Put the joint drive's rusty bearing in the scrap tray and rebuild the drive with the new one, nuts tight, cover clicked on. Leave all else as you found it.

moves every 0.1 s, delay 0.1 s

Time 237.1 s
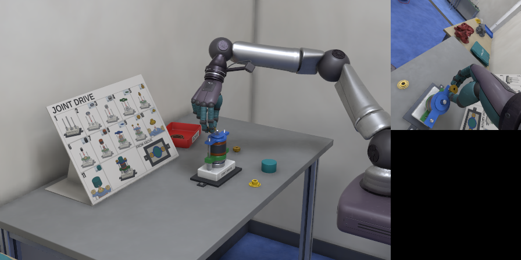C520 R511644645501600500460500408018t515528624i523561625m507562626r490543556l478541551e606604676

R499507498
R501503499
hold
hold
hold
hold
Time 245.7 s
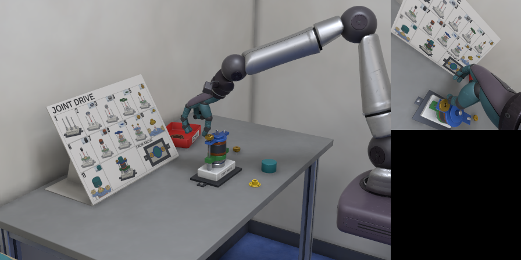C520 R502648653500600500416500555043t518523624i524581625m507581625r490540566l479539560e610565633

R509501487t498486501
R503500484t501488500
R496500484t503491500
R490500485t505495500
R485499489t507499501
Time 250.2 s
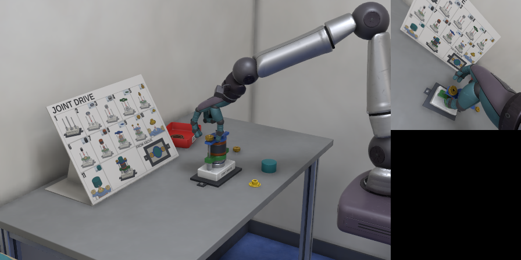C520 R509649645500600500416500554053t516513625i524581625m507581625r490540566l479539560e615562627

R481500500
R482499498
R483499501t501509500
R485499507t501511500
R490499511t499512499
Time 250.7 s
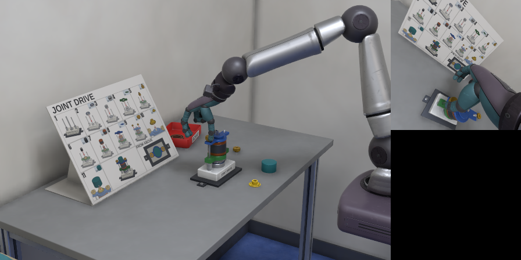C520 R501649646501600500416501554061t516505624i524581625m507581625r490540566l479539560e608565631

R497499514t497510499
R505499514t497506499
R511499512t499499500
R515499510t499496501
R516499506t499494501
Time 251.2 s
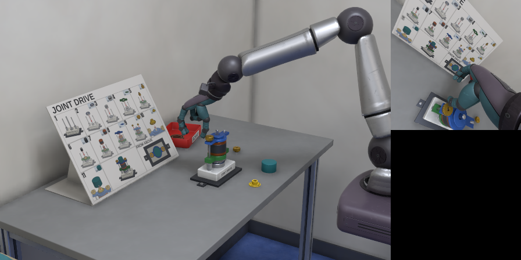C520 R499649651501600500416500554048t515519624i524581625m507581625r490540566l479539560e607566633

R518500502t498492501
R516500495t498489501
R513500489t499487501e509496495
R507500485t501487500
R500500484t503489500
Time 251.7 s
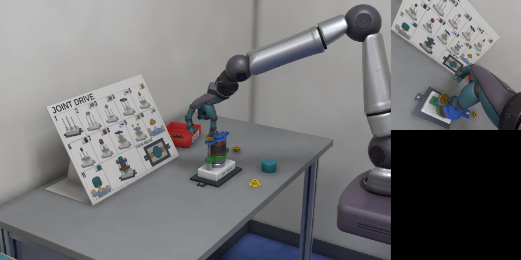C520 R505649652500600500416500554049t512517624i524581625m507581625r490540566l479539560e612564631

R493500485t504493500
R487500486t506497500
R484500492t507501500
R483499498t507506501
R485499505t506509501
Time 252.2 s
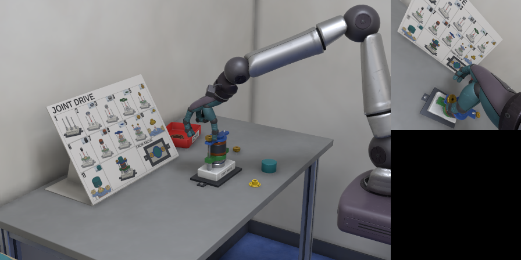C520 R503649647501600500416501554064t513502624i524581625m507581625r490540566l479539560e610564631

R488499510t503512500
R492497508t500510500
R495494505t497508499
R499490500500498501500t496502500
R505488497500494501500t497499500
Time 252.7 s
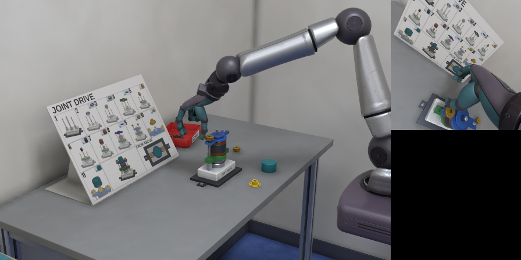C520 R497648649501600500416501554052t519514624i524581625m507581625r490540566l479539560e606566634

R517490495500487500500
R527494492500479500500t499498500
R533498490500474500500
R533499490500473500500e537501518
R525501492500473500500
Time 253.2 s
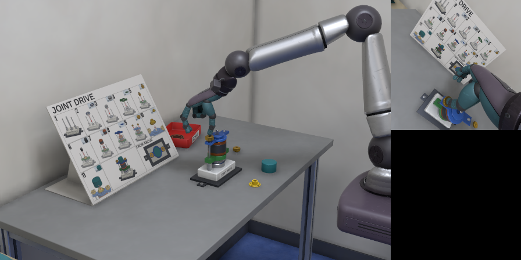C520 R504645647500600500407500537053t515513624i524581625m507581625r490540566l479539560e614565635

R516503495499471500500
R507505498499465500500
R503507499499459500500
R502507501499461500500
R501505501499468501500
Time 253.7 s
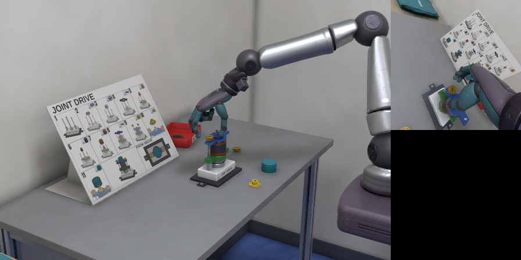C520 R510647644501600500400501492053t515513624i524581625m507581625r490540566l479539560e623573652

R501503500500480501500
hold
R501500499500497500500
hold
hold
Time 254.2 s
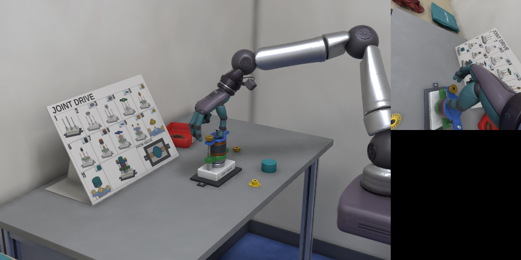C520 R510649644500600500407500464053t515513624i524581625m507581625r490540566l479539560e622584665

hold
R501495500t500493500i500507500m500507500
R502489500
R503482504
R505479509500499500500
R510482523500497500500e510508509
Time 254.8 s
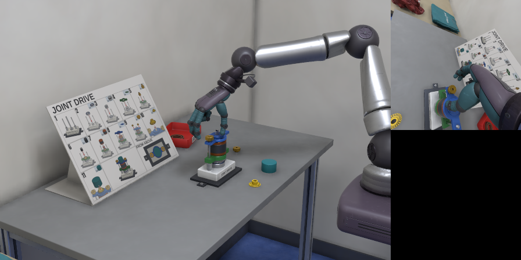C520 R510646644500600500407500464066t515507624i524587625m507588625r490540566l479539560e622583664

R516488536500495500500e514516517
R522496550500493500500
R525503557500492500500
R527508561500491500500
R527512562500491500500
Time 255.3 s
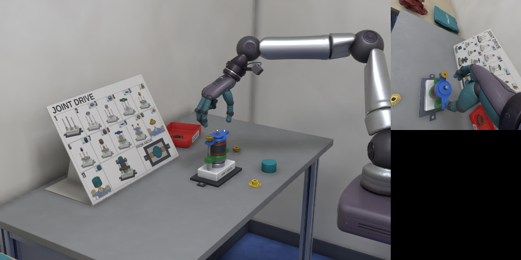C520 R517642659500600500410500457067t515506624i524587625m507588625r490540566l479539560e628589670

R527515561500491500500e512532521
R527519560500491500500e509533520
R525526557500492500500e507533519
R524533554501493499500e504533518
R521541546501494499500
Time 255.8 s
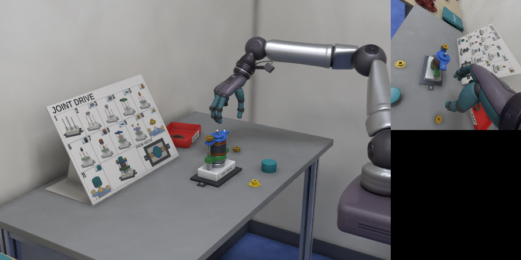C520 R528649684499600499416499446067t515506624i524587625m507588625r490540566l479539560e634602679

R517546538501495499500
R513547527500496500500
R509545518500497500500
R505539510
R503532505
